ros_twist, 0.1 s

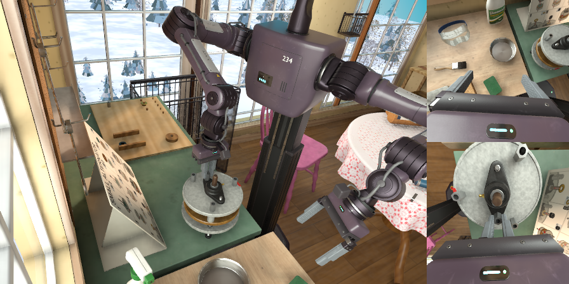R 435 0 170, 0 0 -100, 97 -26 0, 16. L 492 394 259, 44 -36 -83, -64 -77 0, 110. Base. Camera 1032 480 836, -64 -51 -57, -67 73 11

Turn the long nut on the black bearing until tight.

right_twist: {linear: {x: 0.000, y: 0.000, z: 0.000}, angular: {x: 0.00, y: -0.01, z: -2.16}}
right_gripper: {position: 0.000}
left_twist: {linear: {x: 0.000, y: 0.000, z: 0.000}, angular: {x: 0.00, y: 0.00, z: 0.00}}
left_gripper: {position: 0.110}
cmd_vel: {linear: {x: 0.000, y: 0.000}, angular: {z: 0.00}}
